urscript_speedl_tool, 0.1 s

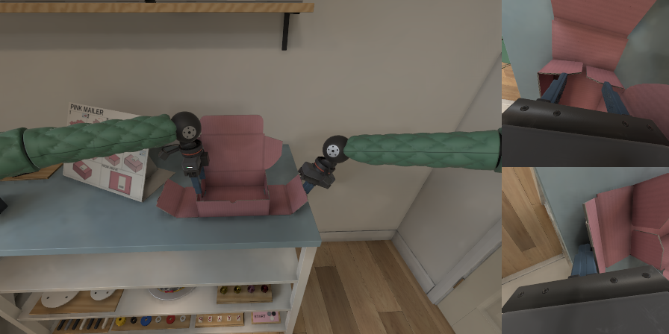R 182 547 594, -42 91 -1, -91 -42 -3, 0. L -173 484 585, 7 100 1, -2 0 100, 65. Base. Head -2 35. Camera 567, 0 58 81, 100 0 0

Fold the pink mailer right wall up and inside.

speedl(in_tool([0.003, 0.048, -0.004, 0.00, 0.00, 0.00]), a=5) # right
rq_move(255) # right
speedl(in_tool([0.000, 0.000, 0.000, 0.00, 0.00, 0.00]), a=5) # left
rq_move(104) # left
set_base([0.000, 0.000, 0.00])
set_head([0.00, 0.00])
